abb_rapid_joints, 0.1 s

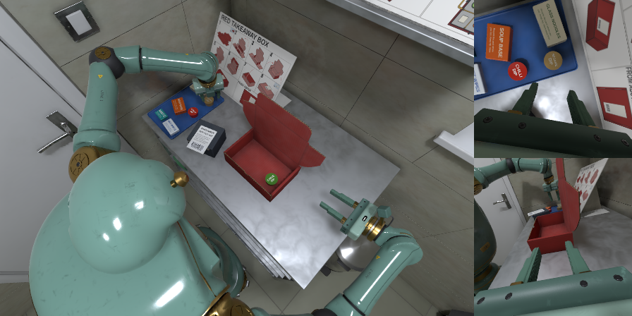R joints 39 37 -10 81 153 -113 143, 509 -229 982, -2 98 -22, 100 2 1, 45. L joints 123 53 -124 96 115 -91 127, 541 379 960, 12 22 -97, 86 -50 -1, 55. Torso joints 290. Base. Camera 181 -191 1670, 29 35 -89, 72 -70 -4
T_ROB_R: MoveAbsJ [39.5,36.9,-9.7,80.8,153.3,-113.0,143.3], vmax, fine, tool0;
T_ROB_R: g_MoveTo 45.0;
T_ROB_L: MoveAbsJ [122.5,53.0,-124.1,95.6,114.8,-91.3,127.3], vmax, fine, tool0;
T_ROB_L: g_MoveTo 54.5;
Set_torso [289.8];
Set_base [0.0,0.0,0.0];

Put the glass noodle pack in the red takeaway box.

T_ROB_R: MoveAbsJ [39.6,36.9,-9.6,81.0,153.4,-112.9,143.5], vmax, fine, tool0;
T_ROB_L: MoveAbsJ [119.3,52.7,-123.1,82.3,117.0,-93.3,129.5], vmax, fine, tool0;
Set_torso [288.5];
Set_base [0.1,0.2,0.0];
